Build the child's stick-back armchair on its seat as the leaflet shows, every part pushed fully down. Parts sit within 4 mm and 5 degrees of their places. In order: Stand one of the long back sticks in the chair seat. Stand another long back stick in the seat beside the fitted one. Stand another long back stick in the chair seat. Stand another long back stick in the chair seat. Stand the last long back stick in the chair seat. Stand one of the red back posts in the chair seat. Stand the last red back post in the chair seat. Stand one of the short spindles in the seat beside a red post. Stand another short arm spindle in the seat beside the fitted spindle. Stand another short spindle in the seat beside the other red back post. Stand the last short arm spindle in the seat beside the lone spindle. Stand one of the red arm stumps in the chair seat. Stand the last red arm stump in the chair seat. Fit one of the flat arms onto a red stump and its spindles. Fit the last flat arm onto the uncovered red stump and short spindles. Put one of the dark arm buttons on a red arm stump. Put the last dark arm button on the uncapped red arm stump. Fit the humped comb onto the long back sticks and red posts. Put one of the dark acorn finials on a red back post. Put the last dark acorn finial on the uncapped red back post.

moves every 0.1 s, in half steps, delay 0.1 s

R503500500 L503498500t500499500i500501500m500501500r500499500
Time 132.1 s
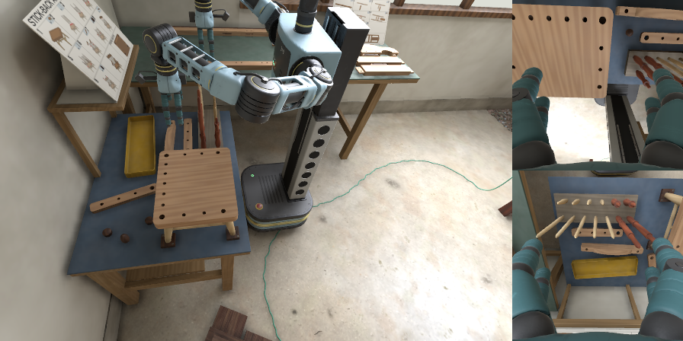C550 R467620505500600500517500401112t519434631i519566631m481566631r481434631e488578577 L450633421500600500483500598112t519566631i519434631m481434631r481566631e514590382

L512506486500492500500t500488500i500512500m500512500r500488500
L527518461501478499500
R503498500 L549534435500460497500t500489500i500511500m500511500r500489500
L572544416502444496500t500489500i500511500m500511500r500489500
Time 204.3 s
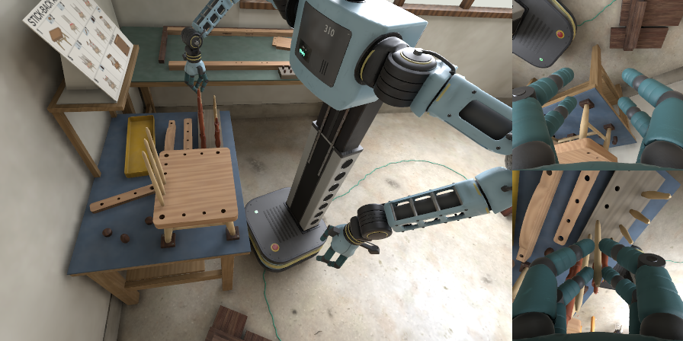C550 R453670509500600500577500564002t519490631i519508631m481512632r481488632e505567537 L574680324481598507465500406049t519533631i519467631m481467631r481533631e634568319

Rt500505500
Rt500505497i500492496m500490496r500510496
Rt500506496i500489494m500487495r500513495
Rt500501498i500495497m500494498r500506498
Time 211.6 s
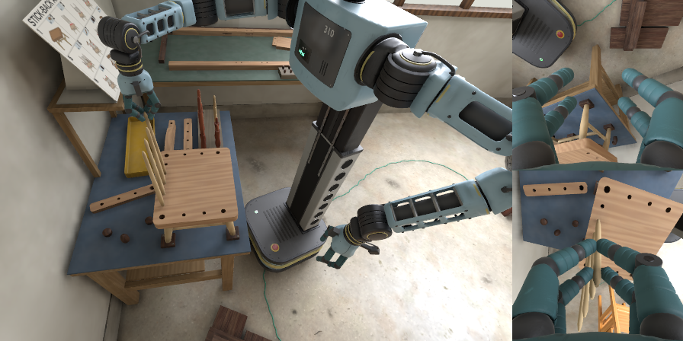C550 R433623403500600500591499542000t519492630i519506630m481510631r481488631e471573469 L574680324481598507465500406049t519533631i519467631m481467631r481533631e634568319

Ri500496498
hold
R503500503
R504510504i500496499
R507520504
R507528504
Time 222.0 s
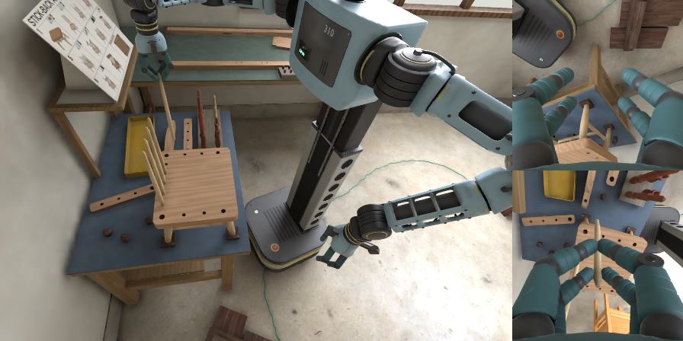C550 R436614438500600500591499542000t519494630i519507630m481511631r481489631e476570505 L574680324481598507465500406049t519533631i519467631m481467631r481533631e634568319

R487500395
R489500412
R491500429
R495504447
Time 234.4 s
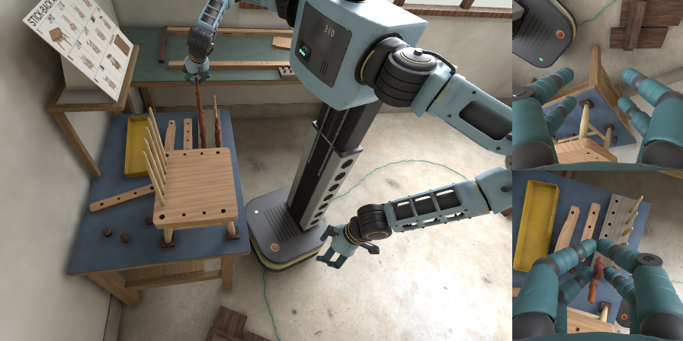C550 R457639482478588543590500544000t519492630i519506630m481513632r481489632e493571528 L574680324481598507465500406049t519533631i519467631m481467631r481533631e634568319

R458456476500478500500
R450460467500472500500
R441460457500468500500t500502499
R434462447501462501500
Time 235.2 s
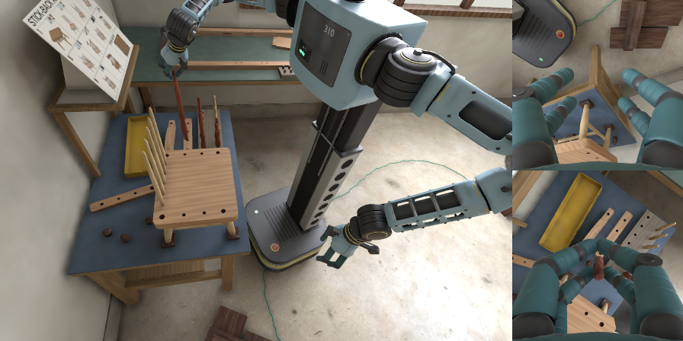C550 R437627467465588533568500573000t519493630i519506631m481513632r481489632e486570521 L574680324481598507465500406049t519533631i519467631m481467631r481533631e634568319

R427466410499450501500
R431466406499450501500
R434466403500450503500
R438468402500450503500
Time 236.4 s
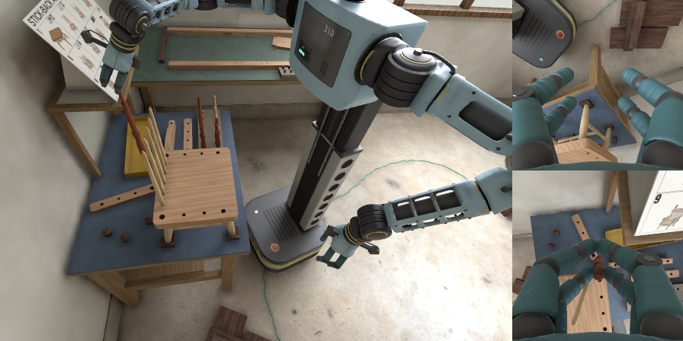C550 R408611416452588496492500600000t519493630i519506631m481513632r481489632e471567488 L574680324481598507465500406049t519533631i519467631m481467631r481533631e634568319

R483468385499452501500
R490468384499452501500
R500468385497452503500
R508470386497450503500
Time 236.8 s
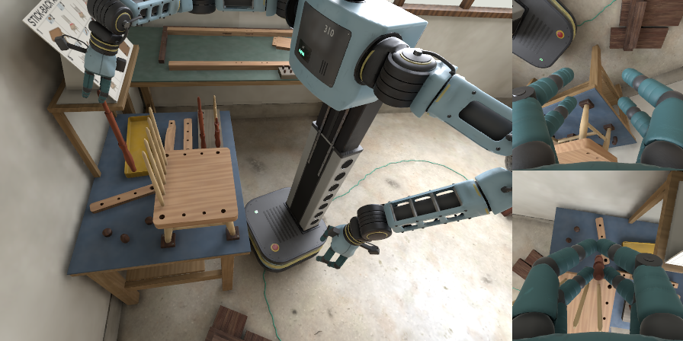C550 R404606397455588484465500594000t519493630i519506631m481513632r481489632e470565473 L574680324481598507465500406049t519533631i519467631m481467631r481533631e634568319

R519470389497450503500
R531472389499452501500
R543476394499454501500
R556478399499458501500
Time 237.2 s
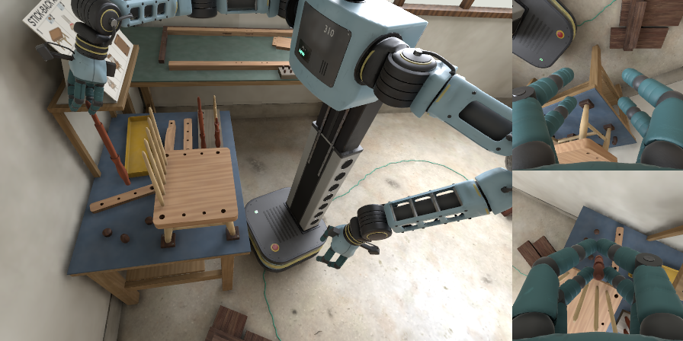C550 R407602378461588472441500581000t519493630i519506631m481513632r481489632e472563458 L574680324481598507465500406049t519533631i519467631m481467631r481533631e634568319

R570484408499462501500
R579490418499466501500
R586496428499472501500
R588498439499478501500
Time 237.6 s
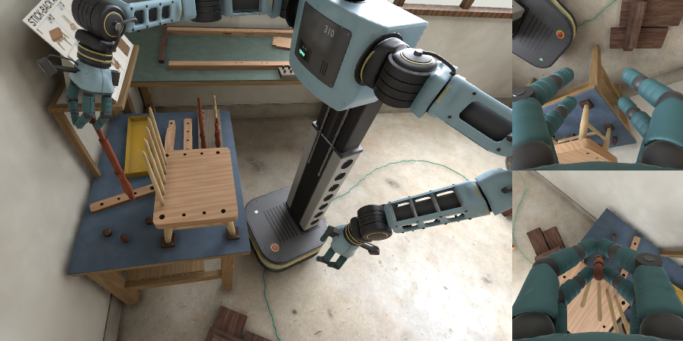C550 R419599362468588464425500566000t519493630i519506631m481513632r481489632e476561448 L574680323481598507465500406049t519533631i519467631m481467631r481533631e634568319

R587498449500484500500
R581498460499488499500
R573498470499492499500
R563498480
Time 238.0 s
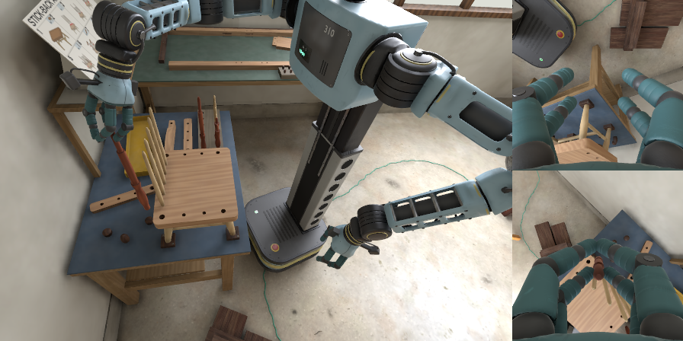C550 R432599353471587461419499559000t519493630i519506631m481513632r481489632e477562445 L574680323481598507465500406049t519533631i519467631m481467631r481533631e634568319

R551500488
R538502494
R526514498
R513530502
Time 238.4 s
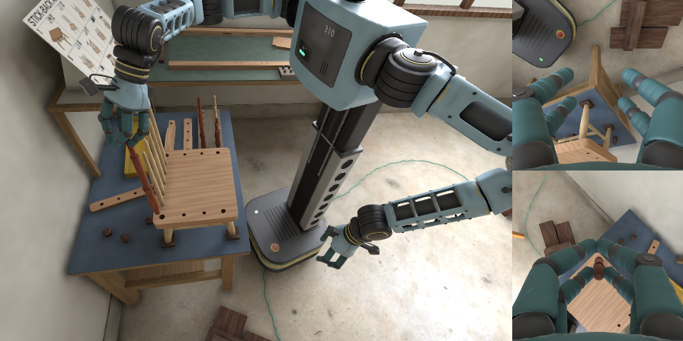C550 R440600350471587460419500558000t519493630i519506631m481513632r481489632e477562446 L574680323481598507465500406049t519533631i519467631m481467631r481533631e634568319

R506534503
R503524503
R501510504
R501502504
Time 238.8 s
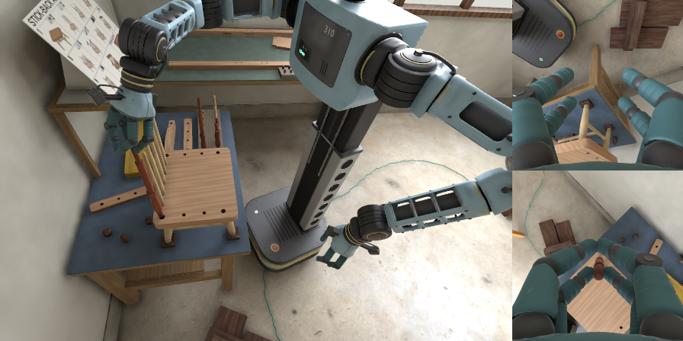C550 R441605350472587460419500558000t519493630i519506631m481513632r481489632e477564446 L574680323481598507465500406049t519533631i519467631m481467631r481533631e634568319

hold
hold
hold
hold
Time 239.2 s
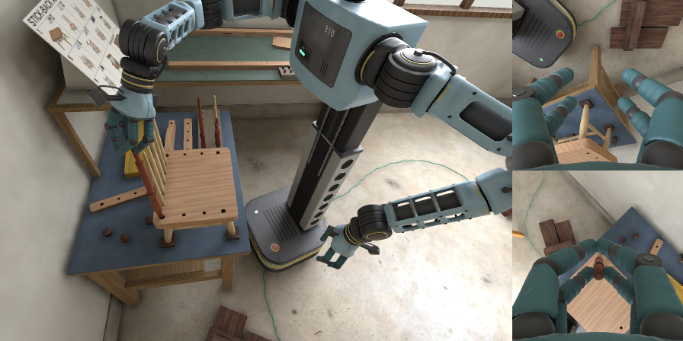C550 R441605350472587460419500558000t519493630i519506631m481513632r481489632e477565446 L574680323481598507465500406049t519533631i519467631m481467631r481533631e634568319

R503496506
hold
hold
R500498506
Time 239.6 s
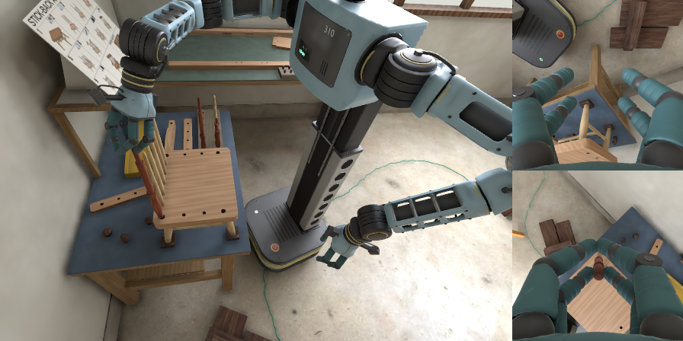C550 R441605351472587460419500558000t519493630i519506631m481513632r481489632e477565446 L574680323481598507465500406049t519533631i519467631m481467631r481533631e634568319

hold
hold
hold
hold
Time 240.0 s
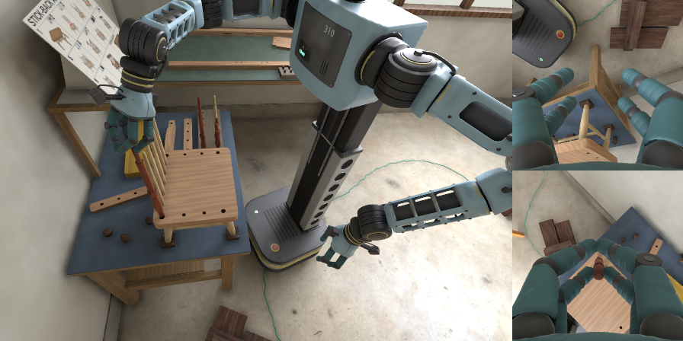C550 R441605351472587460419500558000t519493630i519506631m481513632r481489632e477565447 L574680323481598507465500406049t519533631i519467631m481467631r481533631e634568319

R503498503
R501500501
R503500500
hold
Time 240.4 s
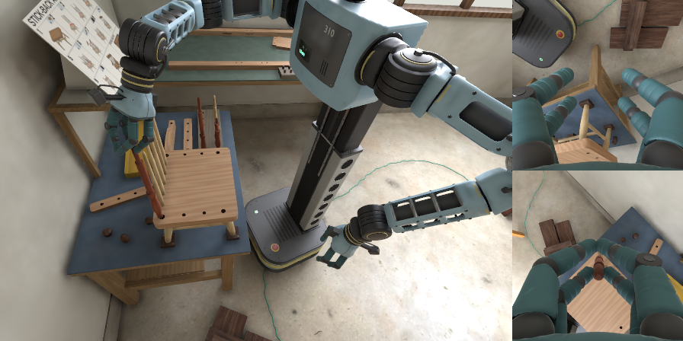C550 R441605351472587460419500558000t519493630i519506631m481513632r481489632e477565447 L574680323481598507465500406049t519533631i519467631m481467631r481533631e634568319

R503500500
hold
R501500501
R501500501
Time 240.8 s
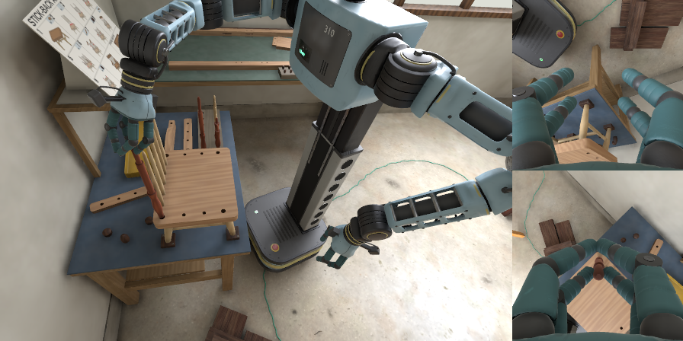C550 R441605350472587460419500558000t519493630i519506631m481513632r481489632e477565446 L574680323481598507465500406049t519533631i519467631m481467631r481533631e634568319

R503500500
R503500500
R503502500
hold
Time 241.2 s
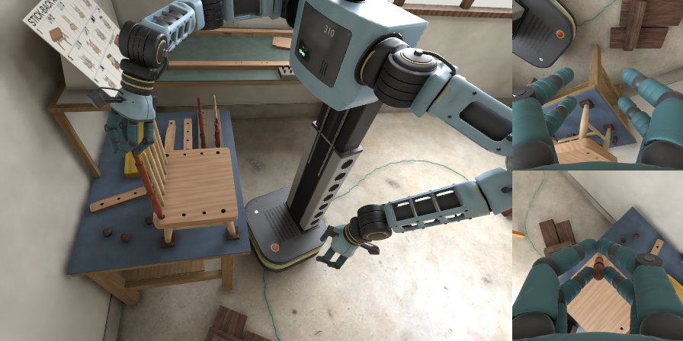C550 R441605350472587460419500558000t519493630i519506631m481513632r481489632e477565446 L574680323481598507465500406049t519533631i519467631m481467631r481533631e634568319

R501504504
R501504504
R501504504
R501506504
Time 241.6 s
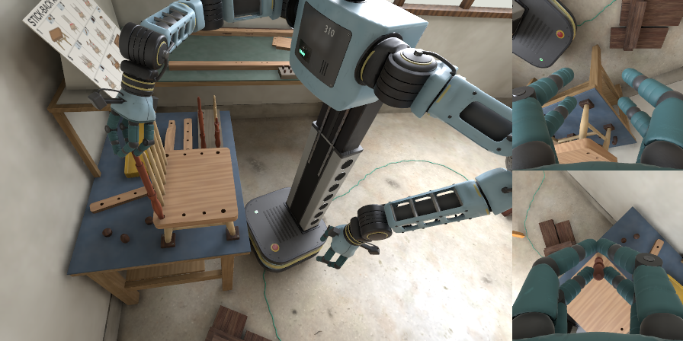C550 R441606350472587460419500558000t519493630i519506631m481513632r481489632e477565445 L574680324481598507465500406049t519533631i519467631m481467631r481533631e634568319

Rr500507497
R500508503
hold
hold
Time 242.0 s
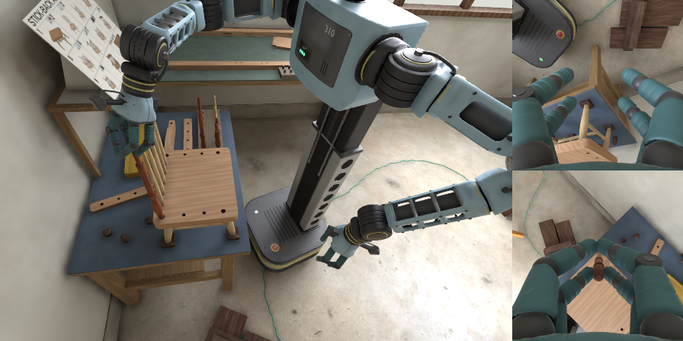C550 R441607350472587460419500558000t519493630i519506631m481513632r481489632e477565445 L574680323481598507465500406049t519533631i519467631m481467631r481533631e634568319

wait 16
R503496503
hold
hold
R501496504
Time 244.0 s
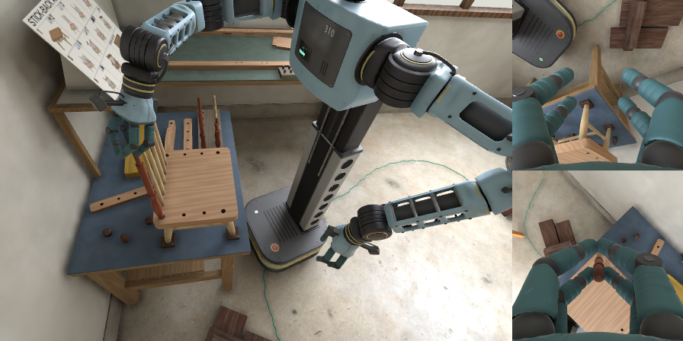C550 R441607350472587460419500558000t519493630i519506631m481512631r481491631e477566445 L574680323481598507465500406049t519533631i519467631m481467631r481533631e634568319

R501494504
R501492504
hold
hold
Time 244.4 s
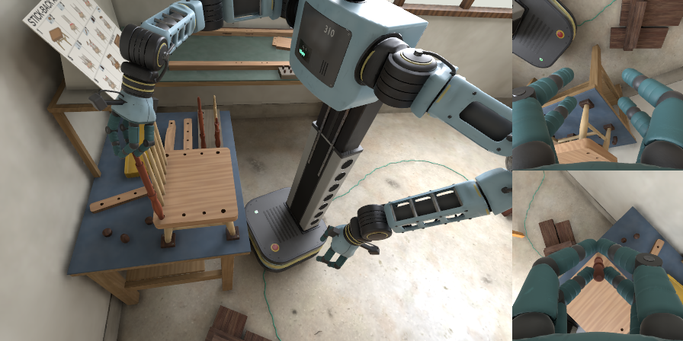C550 R441607350472587460419500558000t519493630i519506631m481513632r481489632e477565446 L574680323481598507465500406049t519533631i519467631m481467631r481533631e634568319

hold
hold
hold
hold
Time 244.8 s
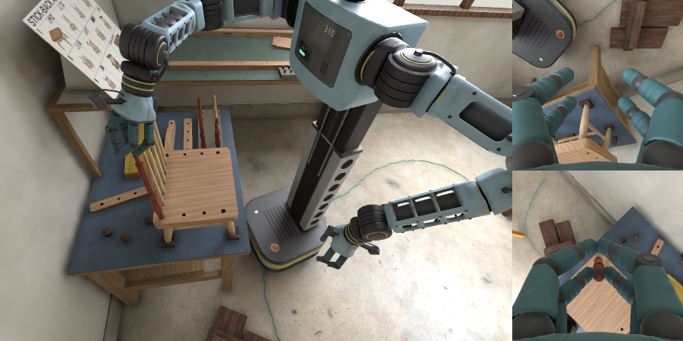C550 R441606349472587460419500558000t519493630i519506631m481513632r481489632e477565445 L574680323481598507465500406049t519533631i519467631m481467631r481533631e634568319

R501498504
R501498507
hold
R501498507
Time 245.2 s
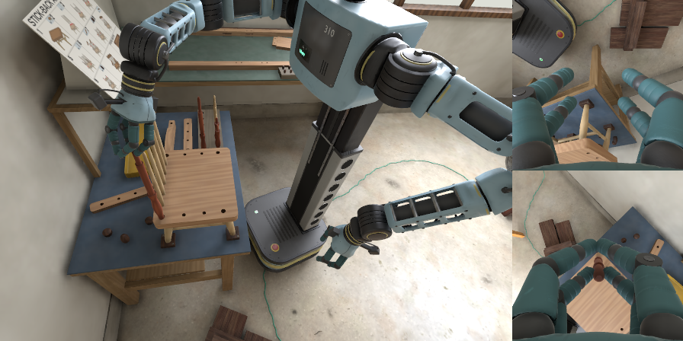C550 R441606350472587460419500558000t519493630i519506631m481513632r481489632e477565446 L574680323481598507465500406049t519533631i519467631m481467631r481533631e634568319

hold
R501500507
hold
hold
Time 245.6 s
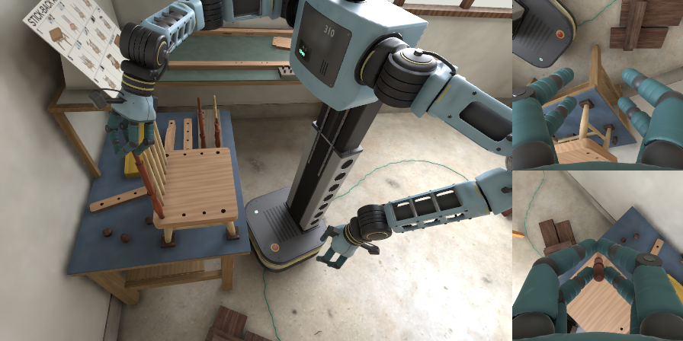C550 R441606350472587460419500558000t519493630i519506631m481513632r481489632e477565446 L574680323481598507465500406049t519533631i519467631m481467631r481533631e634568319

R500498506
R500500506
R500502506
R501504504
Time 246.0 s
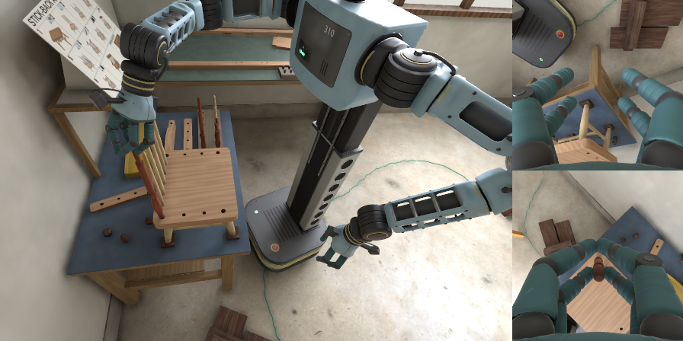C550 R441607350472587460419500558000t519493630i519506631m481513632r481489632e477565446 L574680323481598507465500406049t519533631i519467631m481467631r481533631e634568319

R501504504
R501504504
R501504504
R501504504
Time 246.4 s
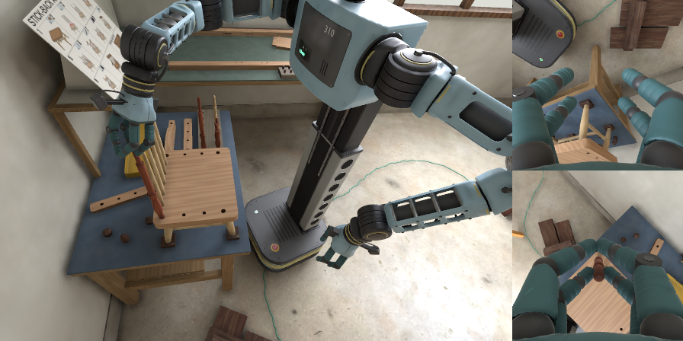C550 R441607351472587460419500558000t519493630i519506631m481513632r481489632e477566447 L574680323481598507465500406049t519533631i519467631m481467631r481533631e634568319

R501504504
hold
hold
hold
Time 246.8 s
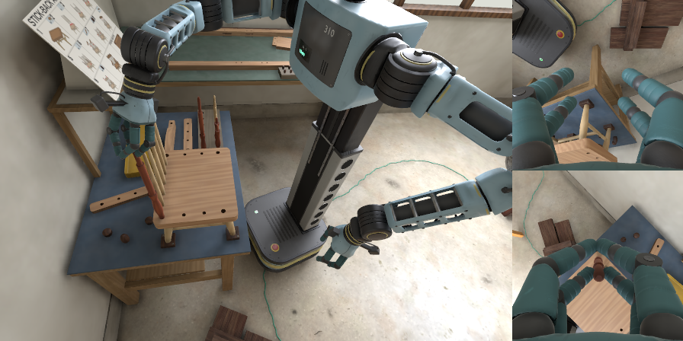C550 R441608351472587460419500558000t519493630i519506631m481513632r481489632e477566447 L574680323481598507465500406049t519533631i519467631m481467631r481533631e634568319

R503508503
R504518502
R504526502
R504526502
R503518503
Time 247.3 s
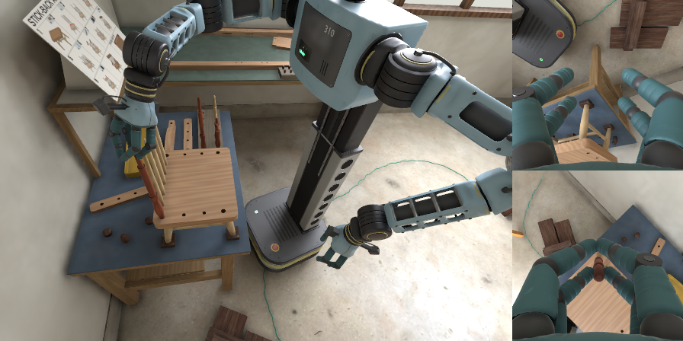C550 R441611351472587460418500558000t519493630i519506631m481513632r481489632e477567447 L574680323481598507465500406049t519533631i519467631m481467631r481533631e634568319

hold
hold
hold
hold
Rt500498500i500501499m500497498r500503498
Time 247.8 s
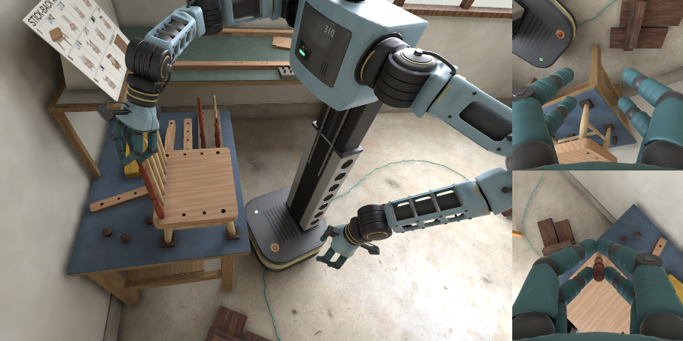C550 R441613350472587460419500558000t519493630i519506631m481513632r481489632e477568447 L574680324481598507465500406049t519533631i519467631m481467631r481533631e634568319

Rt500491500i500509500m500503499r500495499
Rt500487501i500514501m500507500r500490500
Ri500513501m500507500r500490500
Rr500493500
Ri500504500r500497500
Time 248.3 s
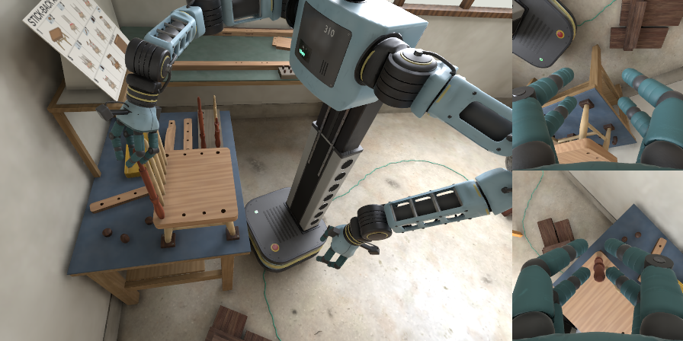C550 R441613350472587460419500558020t519481631i519517631m481519631r481482631e477568447 L574680323481598507465500406049t519533631i519467631m481467631r481533631e634568319

hold
R501496504
R504474507
R507450513
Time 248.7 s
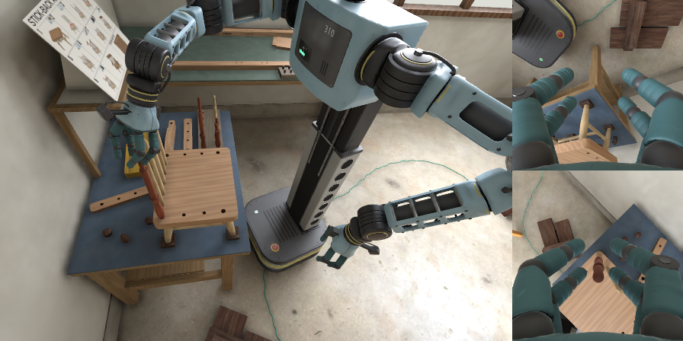C550 R441613350472587460419500558025t519479631i519521631m481521631r481479631e477568447 L574680323481598507465500406049t519533631i519467631m481467631r481533631e634568319

R509436527501500499500
R510440548504500499500
R511462580509498495500
R512488607512498492500
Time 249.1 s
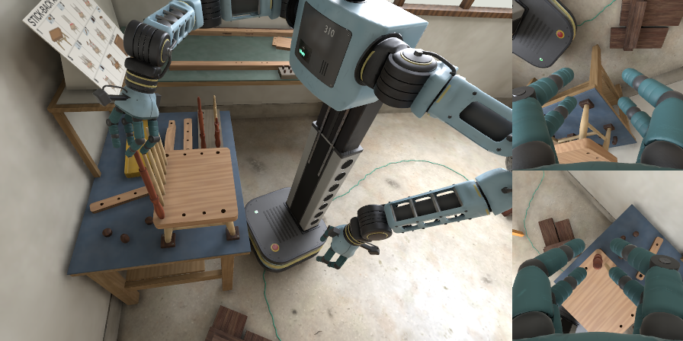C550 R442605354472588461419500558026t519479631i519521631m481521631r481479631e475565450 L574680323481598507465500406049t519533631i519467631m481467631r481533631e634568319

R512510628513500491500
R515524636515500489500
R519534638515500489500
R522540635516500488500
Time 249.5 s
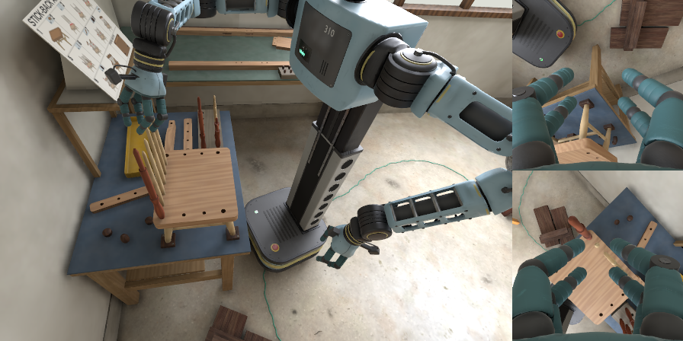C550 R444605372475591466418499558026t519479631i519521631m481521631r481479631e471565466 L574680324481598507465500406049t519533631i519467631m481467631r481533631e634568319

R524546634516500488500
R525550632516500488500
R525554632516500488500
R527556631516500488500
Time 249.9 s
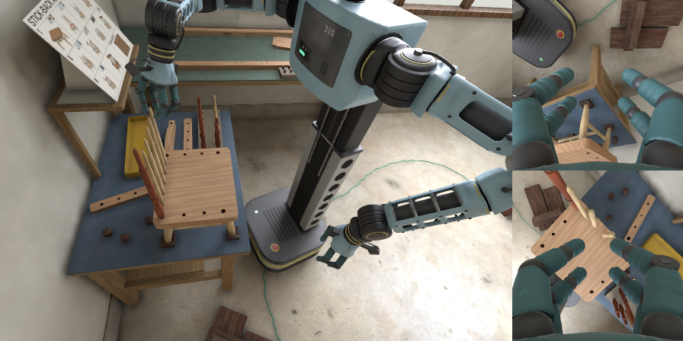C550 R448612393480594473418499558026t519479631i519521631m481521631r481479631e470568484 L574680324481598507465500406049t519533631i519467631m481467631r481533631e634568319

R525558630516500488500
R527560628516500488500
R527562628516500488500
R527562628516500488500
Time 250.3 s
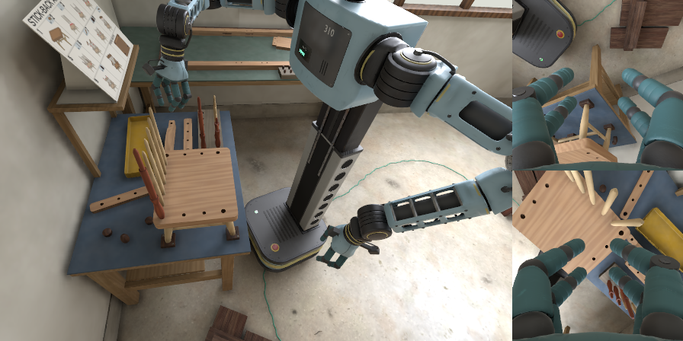C550 R452621414486597480418500558026t519479631i519521631m481521631r481479631e474570500 L574680324481598507465500406049t519533631i519467631m481467631r481533631e634568319

R524562628516500488500
R522560630516500488500
R521558628516500488500
R520556629516500488500
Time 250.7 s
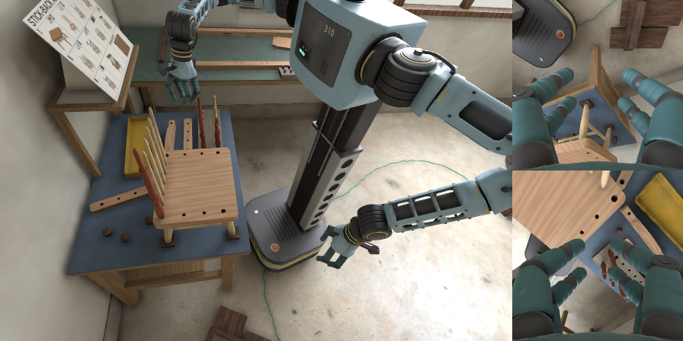C550 R455631435492599489418500558026t519479631i519521631m481521631r481479631e481571514 L574680324481598507465500406049t519533631i519467631m481467631r481533631e634568319

R515552628516500491500
R513548622514500492500
R508546594510500493500
R506542562509500495500
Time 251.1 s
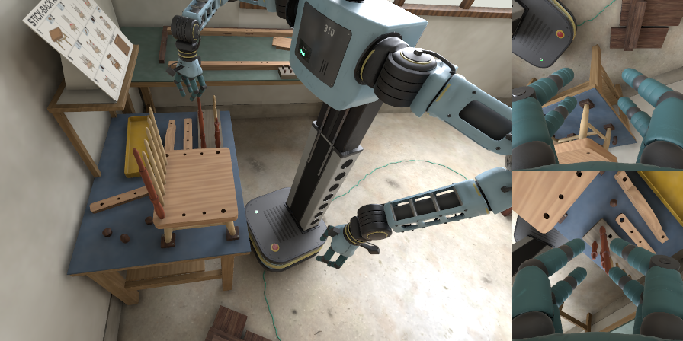C550 R458640456497600497418500558026t519479631i519521631m481521631r481479631e491570526 L574680324481598507465500406049t519533631i519467631m481467631r481533631e634568319

R505530531
hold
hold
R501500501
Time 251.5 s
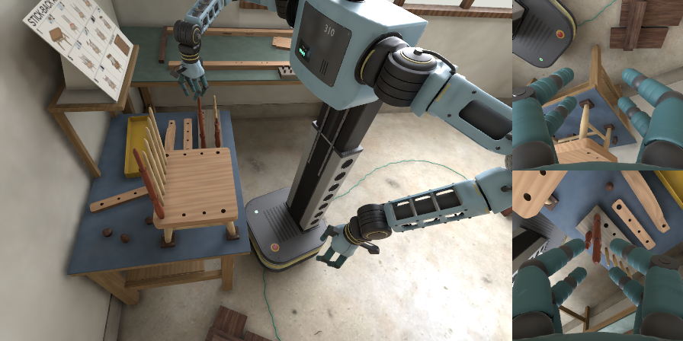C550 R458645464500600500418500558026t519479631i519521631m481521631r481479631e493570528 L574680324481598507465500406049t519533631i519467631m481467631r481533631e634568319

hold
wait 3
R501500499
hold
R501500499
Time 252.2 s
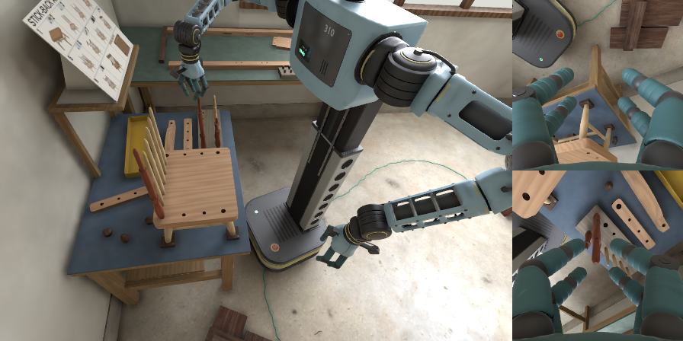C550 R458646464500600501418499558026t519479631i519521631m481521631r481479631e493570528 L574680324481598507465500406049t519533631i519467631m481467631r481533631e634568319

hold
hold
R503514500
R503528500
R503542500
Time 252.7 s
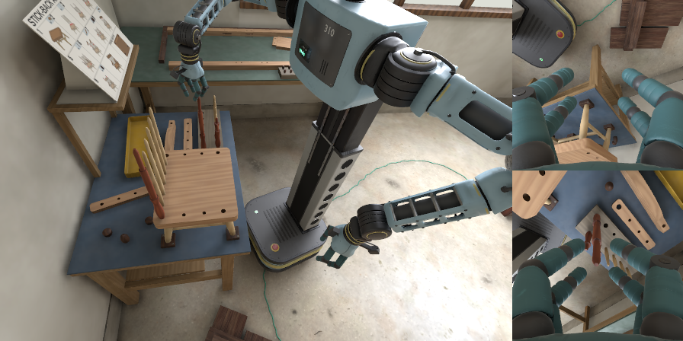C550 R458646463500600501418499558026t519479631i519521631m481521631r481479631e493570528 L574680324481598507465500406049t519533631i519467631m481467631r481533631e634568319

R503544500497500500500
R503544500
R504536502
R504524502
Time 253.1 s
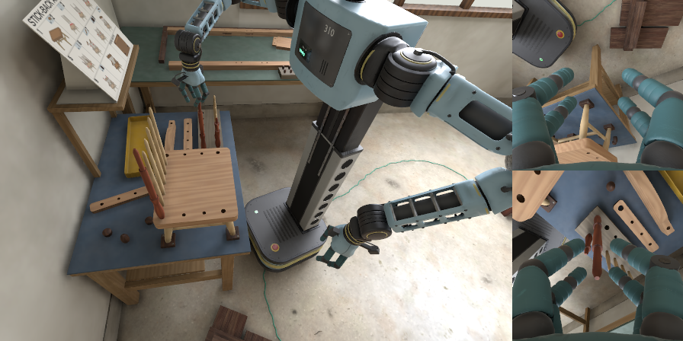C550 R458653463500600500418500558026t519479631i519521631m481521631r481479631e492572527 L574680324481598507465500406049t519533631i519467631m481467631r481533631e634568319

hold
R503504500
Rt500506500i500495500m500495500r500505500
hold
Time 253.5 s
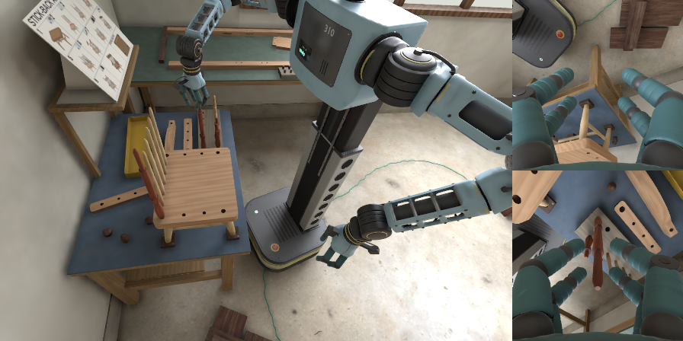C550 R459656463500600499418500558026t519479631i519521631m481521631r481479631e492573526 L574680324481598507465500406049t519533631i519467631m481467631r481533631e634568319

Rt500506500i500495500m500495500r500505500
Rt500506500i500495500m500495500r500505500
Rt500506500i500495500m500495500r500505500
Rt500506500i500495500m500495500r500505500
